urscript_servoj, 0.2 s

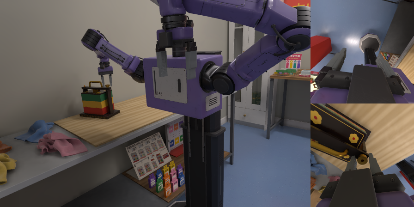R joints 134 25 -104 108 79 -86 13, 45 -649 234, 0 0 -100, -86 51 0, 39. L joints 159 59 62 114 4 -135 104, 350 240 409, 0 0 -100, 0 -100 0, 94. Torso joints 731. Base. Camera 831 660 510, -65 -70 -28, -72 69 -8
servoj([2.3380, 0.4325, -1.8167, 1.8915, 1.3773, -1.5068, 0.2350]) # right
rq_move(149) # right
servoj([2.7776, 1.0227, 1.0752, 1.9958, 0.0768, -2.3638, 1.8160]) # left
rq_move(0) # left
set_torso([0.731])
set_base([0.000, 0.000, 0.0000])

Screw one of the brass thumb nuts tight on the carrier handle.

servoj([2.3749, 0.4242, -1.8118, 1.8891, 1.3325, -1.4785, -0.3559]) # right
servoj([2.7786, 1.0218, 1.0751, 1.9942, 0.0789, -2.3651, 1.8164]) # left
